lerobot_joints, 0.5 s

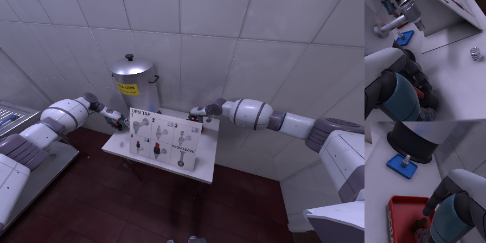R joints 71 49 -80 91 73 -33 -5, 732 -174 50, 7 7 -100, 70 71 10, 16, tips 21 33 153, 23 83 155, 9 56 90. L joints 73 39 -66 46 108 -79 -97, 773 376 37, 0 1 -100, 6 100 1, 32, tips 21 -31 153, 34 -84 154, 9 -84 154. Torso joints 543. Base. Camera 141 -10 721, 67 -8 -74, -12 -99 0
{"right_j1.pos": 70.5, "right_j2.pos": 49.2, "right_j3.pos": -80.0, "right_j4.pos": 90.9, "right_j5.pos": 72.5, "right_j6.pos": -33.2, "right_j7.pos": -5.1, "right_grip.pos": 13, "right_thumb_x.pos": 21.2, "right_thumb_y.pos": 33.3, "right_thumb_z.pos": 152.8, "right_index_x.pos": 23.0, "right_index_y.pos": 83.4, "right_index_z.pos": 155.0, "right_middle_x.pos": 8.8, "right_middle_y.pos": 56.0, "right_middle_z.pos": 89.6, "left_j1.pos": 72.8, "left_j2.pos": 38.9, "left_j3.pos": -66.3, "left_j4.pos": 45.7, "left_j5.pos": 108.2, "left_j6.pos": -79.2, "left_j7.pos": -97.3, "left_grip.pos": 27, "left_thumb_x.pos": 21.0, "left_thumb_y.pos": -31.4, "left_thumb_z.pos": 153.0, "left_index_x.pos": 33.6, "left_index_y.pos": -83.8, "left_index_z.pos": 154.4, "left_middle_x.pos": 8.5, "left_middle_y.pos": -83.6, "left_middle_z.pos": 154.3, "t1.pos": 542.8, "forward.pos": 0.0, "left.pos": 0.0, "turn_left.pos": 0.0}

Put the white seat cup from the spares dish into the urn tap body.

{"right_j1.pos": 73.8, "right_j2.pos": 47.3, "right_j3.pos": -78.9, "right_j4.pos": 90.0, "right_j5.pos": 83.3, "right_j6.pos": -38.3, "right_j7.pos": -18.5, "right_grip.pos": 14, "right_thumb_x.pos": 21.3, "right_thumb_y.pos": 33.6, "right_thumb_z.pos": 152.8, "right_index_x.pos": 22.9, "right_index_y.pos": 83.3, "right_index_z.pos": 154.9, "right_middle_x.pos": 8.8, "right_middle_y.pos": 54.8, "right_middle_z.pos": 92.2, "left_j1.pos": 72.8, "left_j2.pos": 38.7, "left_j3.pos": -66.3, "left_j4.pos": 45.1, "left_j5.pos": 108.3, "left_j6.pos": -79.3, "left_j7.pos": -97.6, "left_grip.pos": 14, "left_thumb_x.pos": 22.8, "left_thumb_y.pos": -51.7, "left_thumb_z.pos": 147.9, "left_index_x.pos": 31.9, "left_index_y.pos": -72.2, "left_index_z.pos": 151.4, "left_middle_x.pos": 8.2, "left_middle_y.pos": -74.1, "left_middle_z.pos": 150.8, "t1.pos": 542.9, "forward.pos": 0.0, "left.pos": 0.1, "turn_left.pos": 0.0}
